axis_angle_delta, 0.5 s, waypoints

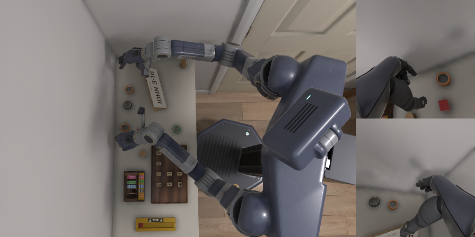R 602 -212 191, 3 26 -97, 99 -11 0, 96, tips 15 -12 123, 21 106 124, 4 106 125, -13 107 122, -28 104 102. L 571 67 85, 10 -4 -99, -89 -45 -7, 37, tips 15 -11 124, 15 -82 125, 6 -44 74, -10 -40 66, -22 -39 60. Base. Camera 322 128 1405, 4 -15 -99, -97 -24 0

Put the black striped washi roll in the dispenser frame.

right position: 0.0 0.0 0.0; thumb: 0.0 0.0 0.0; index: 0.0 0.0 0.0
left position: 4.3 -12.9 -3.2; rotation: -0.89 -0.42 0.17 32.3; gripper: 3.6; thumb: 0.0 0.0 0.0; index: 0.0 0.0 0.0; middle: 0.0 0.0 0.0; ring: 0.0 0.0 0.0; little: 0.1 -0.1 -0.1
base: 0.0 0.0 0.0
